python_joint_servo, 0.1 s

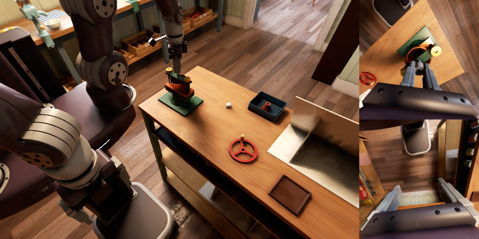R joints -38 -4 33 114 0 37 38, 285 -10 265, 0 0 -100, 0 100 0, 94. L joints 98 12 34 105 -1 29 -58, 12 521 201, -1 0 -100, -63 77 1, 23. Torso joints 858. Base. Camera 535 -3 693, -48 46 -75, 75 66 -7
right.servo_j([-0.669, -0.070, 0.570, 1.988, 0.000, 0.654, 0.668])
right.gripper.move(0.094)
left.servo_j([1.711, 0.205, 0.589, 1.833, -0.014, 0.510, -1.012])
left.gripper.move(0.023)
torso.move(0.858)
base.move(0.000, 0.000, 0.000)

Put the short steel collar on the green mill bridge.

left.servo_j([1.711, 0.242, 0.615, 1.822, -0.016, 0.455, -1.011])
left.gripper.move(0.000)
